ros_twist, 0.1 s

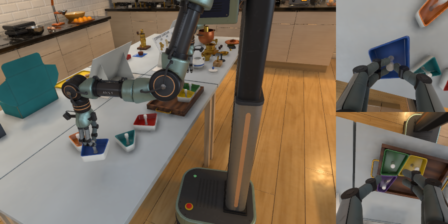R 208 -359 173, 0 0 -100, -7 100 0, 44, tips 0 -31 145, 12 30 147, -12 30 146. L 476 347 140, 1 0 -100, 7 -100 0, 6, tips 0 11 144, 12 -12 146, -12 -12 146. Base. Camera -22 939 686, 25 -81 -53, -97 -25 -7

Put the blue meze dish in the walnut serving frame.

right_twist: {linear: {x: 0.000, y: 0.000, z: 0.000}, angular: {x: 0.00, y: 0.00, z: 0.00}}
right_gripper: {position: 0.045}
right_thumb: {thumb_x: 0.000, thumb_y: 0.000, thumb_z: 0.000}
right_index: {index_x: 0.000, index_y: 0.000, index_z: 0.000}
right_middle: {middle_x: 0.000, middle_y: 0.000, middle_z: 0.000}
left_twist: {linear: {x: 0.004, y: 0.004, z: 0.018}, angular: {x: 0.00, y: 0.00, z: 0.00}}
left_gripper: {position: 0.000}
left_thumb: {thumb_x: 0.000, thumb_y: 0.000, thumb_z: 0.000}
left_index: {index_x: 0.000, index_y: 0.000, index_z: 0.000}
left_middle: {middle_x: 0.000, middle_y: -0.010, middle_z: 0.000}
cmd_vel: {linear: {x: 0.000, y: 0.000}, angular: {z: 0.00}}
